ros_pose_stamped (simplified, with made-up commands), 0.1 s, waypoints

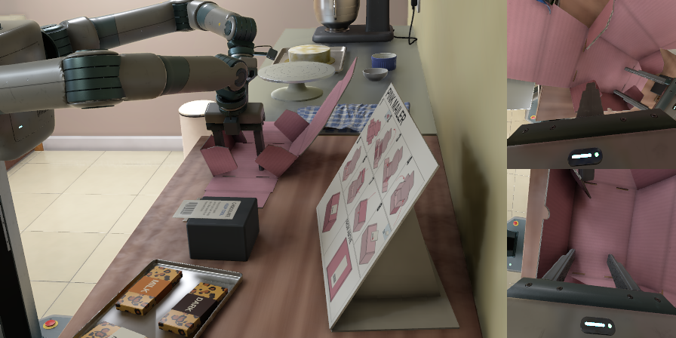R 647 22 18, 0 32 -95, 100 1 0, 79. L 613 178 60, 8 -49 -87, 50 -73 46, 0. Base. Camera 1027 -1434 619, -22 90 -38, 98 21 -6
right_pose: {position: {x: 0.6474, y: 0.0221, z: 0.0177}, orientation: {x: -0.695, y: -0.700, z: -0.114, w: 0.114}}
right_gripper: {position: 0.0793}
left_pose: {position: {x: 0.6129, y: 0.1780, z: 0.0598}, orientation: {x: 0.930, y: 0.261, z: -0.031, w: 0.256}}
left_gripper: {position: 0.0000}
base: {forward: 0.0000, left: 0.0000, turn_left: 0.000}

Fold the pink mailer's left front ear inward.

right_pose: {position: {x: 0.6478, y: 0.0203, z: -0.0023}, orientation: {x: -0.700, y: -0.697, z: -0.110, w: 0.110}}
left_pose: {position: {x: 0.6053, y: 0.1661, z: 0.0548}, orientation: {x: 0.929, y: 0.261, z: -0.031, w: 0.259}}
left_gripper: {position: 0.0002}
base: {forward: 0.0001, left: 0.0000, turn_left: -0.001}
